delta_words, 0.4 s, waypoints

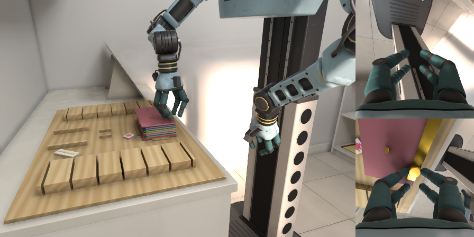R -23 261 762, 6 100 -3, 80 -3 59, 22, tips 18 -19 132, 19 19 131, -19 17 131, -19 -18 131. L 275 380 758, 11 88 45, -62 -29 72, 19, tips 19 18 131, 19 -18 131, -19 -18 131, -19 18 131. Base. Camera 1140, -1 34 94, 100 2 0

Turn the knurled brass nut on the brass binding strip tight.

R left 1 down 1 tipaway 0 open 2t500499499i500501500m500492500r500508500 L right 1 up 1 open 1t500500500i500500500m500500500r500500499 B500500500
